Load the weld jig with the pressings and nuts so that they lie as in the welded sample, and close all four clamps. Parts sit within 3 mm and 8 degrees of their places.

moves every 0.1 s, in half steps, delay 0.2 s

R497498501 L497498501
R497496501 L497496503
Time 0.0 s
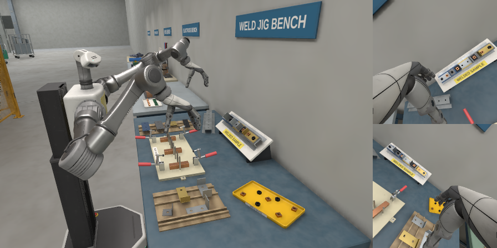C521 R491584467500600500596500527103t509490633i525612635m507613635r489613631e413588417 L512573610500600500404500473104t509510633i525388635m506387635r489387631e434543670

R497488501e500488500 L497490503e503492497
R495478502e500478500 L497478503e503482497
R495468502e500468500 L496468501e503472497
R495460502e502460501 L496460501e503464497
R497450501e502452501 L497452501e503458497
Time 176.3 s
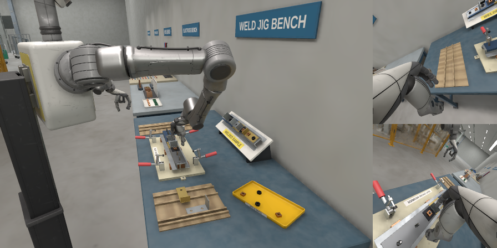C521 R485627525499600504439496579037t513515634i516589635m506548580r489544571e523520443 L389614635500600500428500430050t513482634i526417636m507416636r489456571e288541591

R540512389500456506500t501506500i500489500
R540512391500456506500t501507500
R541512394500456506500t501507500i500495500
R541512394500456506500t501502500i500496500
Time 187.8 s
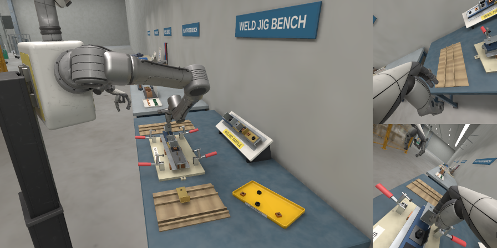C521 R468628587493598521475478594000t518546633i518557635m507548568r488547560e506542481 L389614636500600500428500430050t513482634i526417636m507416636r489456571e288541591

R499510496t504537479
R499510497t504537479
R499508497t504537479
R499508496500500500500t504537479
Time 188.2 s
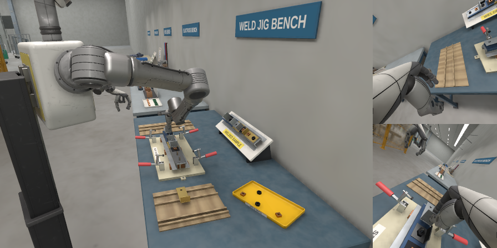C521 R468630586493597522476477594000t518546633i518558635m507548568r488547560e505545480 L389614635500600500428500430050t513482634i526417636m507416636r489456571e288541591

R501508496t504537479
R501510496t504537479
R499508496t504536479
R499504497t504536479
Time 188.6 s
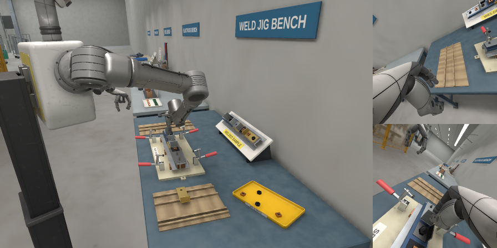C521 R468633587493597522476477594000t518546633i518558635m507548568r488547560e505547480 L389614636500600500428500430050t513482634i526417636m507416636r489456571e288541591

R499500497t504536479
Rt504537479
Rt504536479
Rt503532483i508464477
Rt501514495i503483493
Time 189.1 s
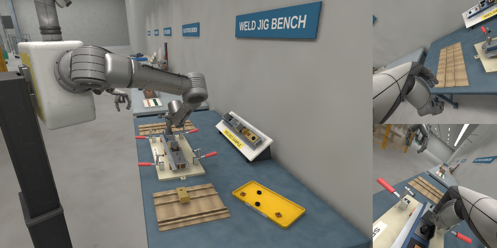C521 R468634587493597522476477594000t518546633i518558635m507548568r488547560e504549480 L389614636500600500428500430050t513482634i526417636m507416636r489456571e288541591

Rt500499500i500501500
hold
hold
Rt500500499i500500499
Rt500499499i500501499
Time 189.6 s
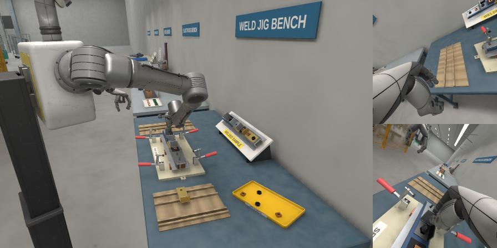C521 R468634587493597522476477594000t517543634i518560636m507548568r488547560e504549480 L389614635500600500428500430050t513482634i526417636m507416636r489456571e288541591

Rt499494500i499505500m500500502r500499502
Rt499492501i499506500m500499505r501497506
Rt499494501i499504500m500497506r501497507
Rm500499507r501498507
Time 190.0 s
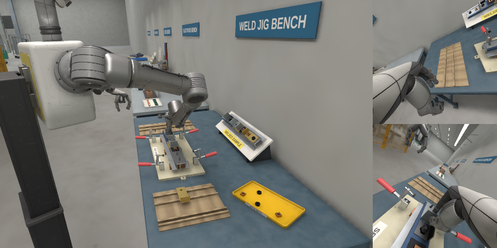C521 R468634587493597522476477594000t517540633i517563635m507548569r488546561e504549480 L389614636500600500428500430050t513482634i526417636m507416636r489456571e288541591

R499482497r500499505
R499464497m500501505
R501452496m500500502r500500502
R501450496m500500502
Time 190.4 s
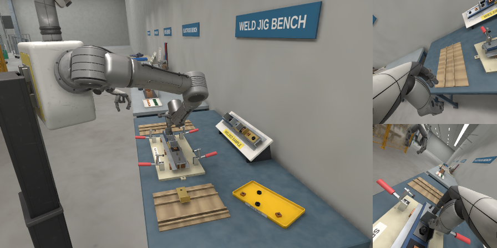C521 R468632587493597522476477594004t516536634i517566635m507547577r489543570e504548480 L389614636500600500428500430050t513482634i526417636m507416636r489456571e288541591

R499464496m500500502
hold
R499496497
hold
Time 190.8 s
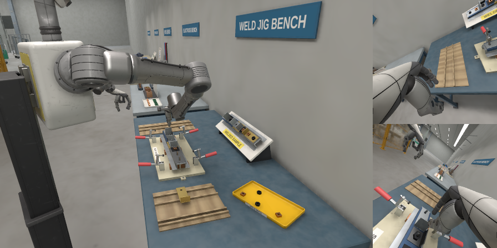C521 R468624586494597522476477594004t516536634i517566635m507547580r489543571e507539480 L389614635500600500428500430050t513482634i526417636m507416636r489456571e288541591

hold
B501504497
B505511490
B509521482
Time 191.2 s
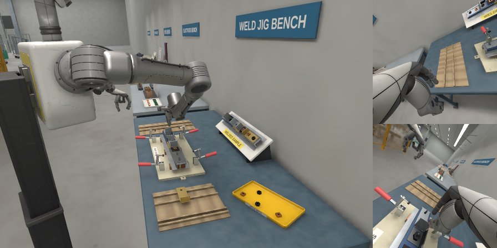C521 R468624587493597522476477594004t516536634i517566635m507547580r490543571e507539481 L389614636500600500428500430050t513482634i526417636m507416636r489456571e288541591

B513530474
B517538467
B520545461
B523551456
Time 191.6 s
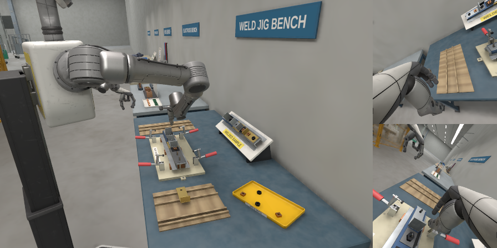C521 R473623590495597522481477596004t516536634i517566635m507547580r490543571e505539483 L397613644500600500424500435050t513482634i526417636m507416636r489456571e292541603

B525556452
B527558450
B527559449
B527558449
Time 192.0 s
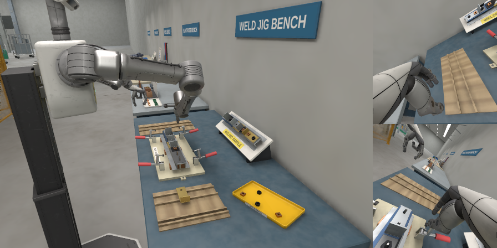C521 R483624600498597523494477597004t516536634i517566635m507547580r490543571e501539488 L415614663500600500416500445050t513482634i526417636m507416636r489456571e305541634

B526556451
B524553454
B521547459
B518541464
